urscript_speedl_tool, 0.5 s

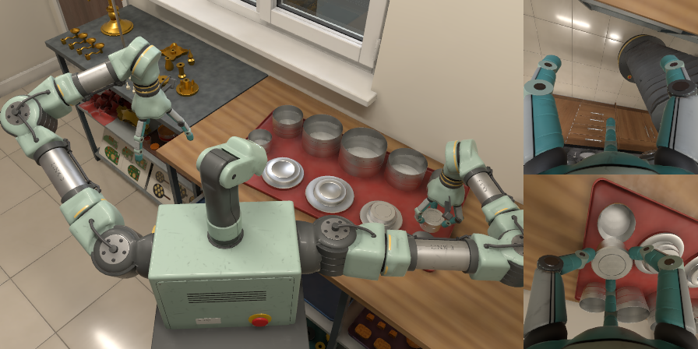R 481 1002 781, 0 100 1, -72 -1 70, 55, tips 0 -33 145, 32 19 146, -32 18 146. L -272 801 888, 0 100 0, 100 0 4, 142, tips 0 82 147, 71 -41 147, -71 -41 147. Base. Camera 1919, 0 73 68, 100 0 0

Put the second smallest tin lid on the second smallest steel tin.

speedl(in_tool([0.052, -0.013, 0.017, 0.00, 0.00, 0.00]), a=5) # right
rq_move(183) # right
set_thumb([0.000, 0.000, 0.000]) # right
set_index([0.000, 0.000, 0.000]) # right
set_middle([0.000, 0.000, 0.000]) # right
speedl(in_tool([0.000, 0.000, 0.000, 0.00, 0.00, 0.00]), a=5) # left
rq_move(0) # left
set_thumb([0.000, 0.000, 0.000]) # left
set_index([0.000, 0.000, 0.000]) # left
set_middle([0.000, 0.000, 0.000]) # left
set_base([0.000, 0.000, 0.000])
